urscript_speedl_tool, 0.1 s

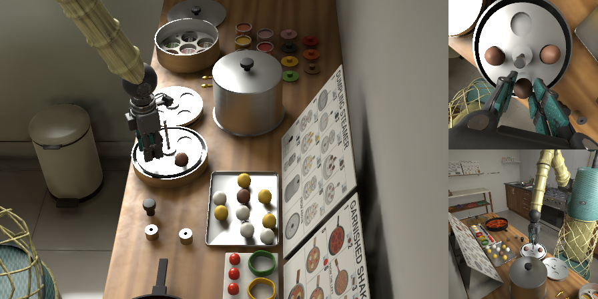R -258 1257 1309, -1 100 0, 40 0 -92, 33. Camera 1348, -3 70 72, 100 5 0

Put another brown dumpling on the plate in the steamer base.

speedl(in_tool([-0.002, -0.007, 0.079, 0.00, 0.00, 0.00]), a=5)
rq_move(180)
